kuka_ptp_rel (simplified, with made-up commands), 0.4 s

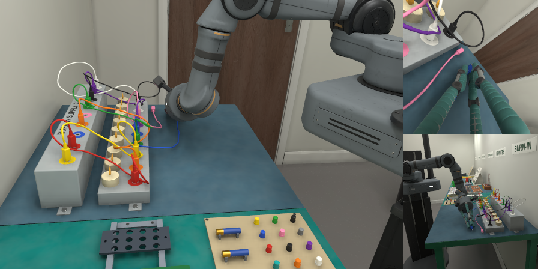R joints 21 -86 76 95 -115 75 -120, 618 191 28, 86 -26 -43, 41 -14 90, 14. Torso joints 766. Base. Camera -219 686 415, 72 -54 -44, -57 -82 6

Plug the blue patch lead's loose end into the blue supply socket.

PTP_REL {A1 -3.10, A2 2.00, A3 -22.52, A4 6.54, A5 21.18, A6 -9.57, A7 -4.59}
GRIP(0.3)
